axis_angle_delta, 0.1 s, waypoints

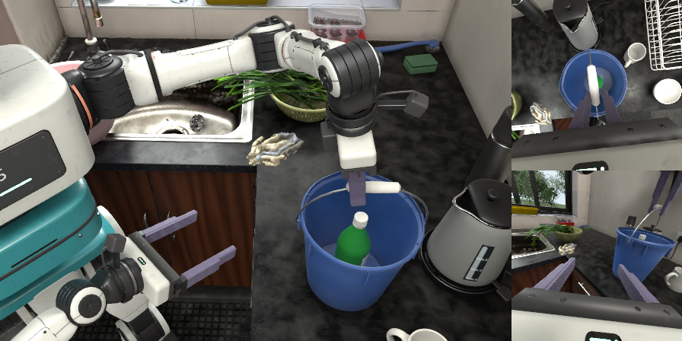R 280 263 175, 0 97 -26, 100 0 0, 104. L 463 446 313, 9 19 -98, 71 -70 -7, 26. Camera 706 -15 889, -50 47 -73, 69 73 0

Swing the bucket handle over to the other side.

right position: 0.0 -0.1 0.0; rotation: -0.03 -0.56 -0.83 0.4
left position: 1.3 -1.3 -0.6; rotation: 0.77 0.60 0.21 4.0; gripper: 5.8
